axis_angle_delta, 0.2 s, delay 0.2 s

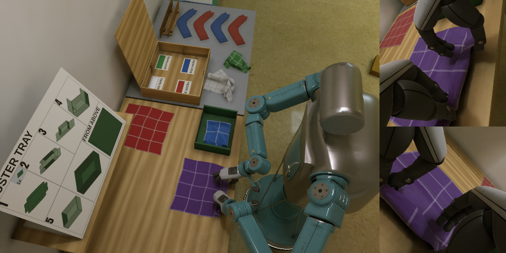R 401 140 26, 7 1 -100, 99 14 7, 42, tips 15 18 124, 21 75 125, 4 75 125. L 393 248 26, -7 5 -100, -78 62 9, 0, tips 15 -43 126, 22 -52 126, 6 -50 126. Base. Camera 437 618 1256, 13 -50 -85, -97 -25 0

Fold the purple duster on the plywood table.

right position: 0.1 1.5 0.0; rotation: 0.35 0.91 -0.22 6.1; gripper: 4.2; thumb: 0.0 -0.1 0.0; index: 0.0 0.0 0.0; middle: 0.0 0.0 0.0
left thumb: 0.4 -3.4 -1.6; index: -0.3 2.3 -1.1; middle: -0.1 1.2 -0.7
base: 0.0 0.0 0.0
